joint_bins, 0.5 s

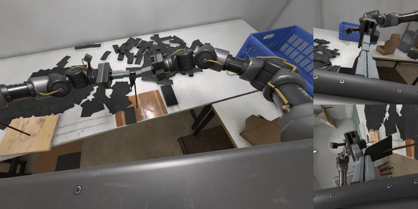R joints 66 33 -78 99 -26 18 -29, 529 22 251, 0 97 -26, 2 -26 -97, 2. L joints 75 44 -108 97 16 37 -109, 528 73 259, 0 -100 0, -100 0 -2, 1. Torso joints 735. Base. Camera 118 -9 665, 51 -6 -86, -12 -99 0

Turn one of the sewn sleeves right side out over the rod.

117 123 123 115 133 133 113 0 114 122 127 113 133 137 120 0 128 128 128 128
